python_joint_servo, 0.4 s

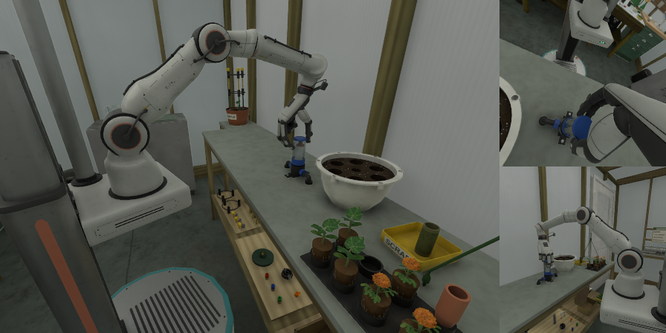R joints 13 44 62 -30 111 166, 674 -147 153, 25 -19 -95, -77 55 -32, 50, tips 21 30 176, 34 100 178, 9 102 178, -14 61 79, -31 60 72. Torso joints 500. Base. Camera -79 -722 455, 59 70 -41, 76 -65 -2
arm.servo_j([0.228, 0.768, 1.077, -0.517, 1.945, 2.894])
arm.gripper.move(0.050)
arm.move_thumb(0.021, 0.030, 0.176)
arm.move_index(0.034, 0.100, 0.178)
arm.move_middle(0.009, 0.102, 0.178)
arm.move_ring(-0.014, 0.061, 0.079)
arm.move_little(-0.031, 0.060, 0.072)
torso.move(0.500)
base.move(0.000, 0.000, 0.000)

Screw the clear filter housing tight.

arm.servo_j([0.223, 0.758, 1.094, -0.523, 1.923, 2.853])
arm.gripper.move(0.053)
arm.move_thumb(0.021, 0.029, 0.176)
arm.move_index(0.034, 0.102, 0.178)
arm.move_middle(0.009, 0.103, 0.178)
arm.move_ring(-0.015, 0.060, 0.079)
